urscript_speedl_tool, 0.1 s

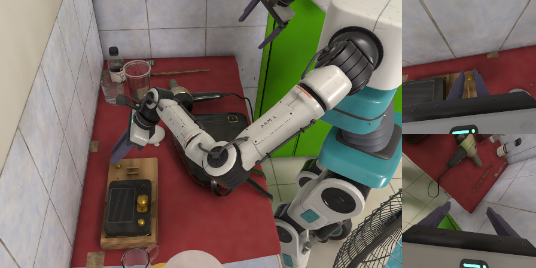R 191 758 1250, -44 86 24, -56 -48 68, 112. L -248 904 792, -57 82 -3, -5 0 100, 27. Base. Camera 982, 1 72 70, 100 -1 0

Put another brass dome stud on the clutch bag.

speedl(in_tool([0.000, 0.000, 0.000, 0.00, 0.00, 0.00]), a=5) # right
rq_move(32) # right
speedl(in_tool([-0.047, -0.005, 0.074, 0.00, 0.00, 0.00]), a=5) # left
rq_move(202) # left
set_base([0.000, 0.000, 0.00])
